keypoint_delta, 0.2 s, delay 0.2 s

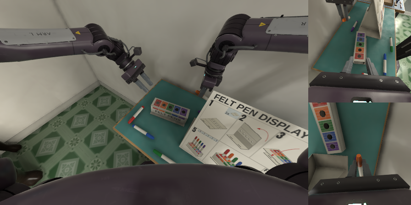R 241 408 352, -1 100 -3, 44 3 90, 16. L -29 368 361, 64 72 -27, -39 0 -92, 38. Base. Camera 535, 0 81 59, 100 0 0

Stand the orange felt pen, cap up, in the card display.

R469474487445490524427491497 L500500500 B500500500
